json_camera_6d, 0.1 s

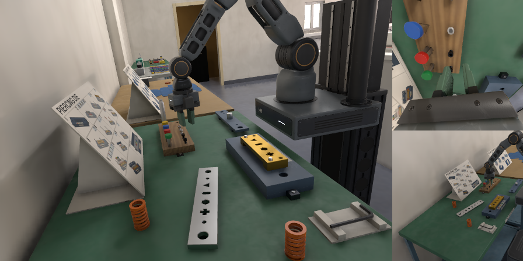R -34 -34 902, 11 93 34, 89 -24 37, 23. Base. Camera 371, -11 -93 -34
{"arm": {"position": [-0.034, -0.034, 0.902], "rotation": [-0.433, -0.263, 0.862, 0.895, -0.244, 0.374], "gripper": 0.023}, "base": [0.000, 0.000, 0.000]}

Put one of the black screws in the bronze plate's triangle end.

{"arm": {"position": [-0.054, -0.021, 0.927], "rotation": [-0.439, -0.269, 0.858, 0.893, -0.242, 0.381], "gripper": 0.023}, "base": [0.000, 0.000, 0.000]}
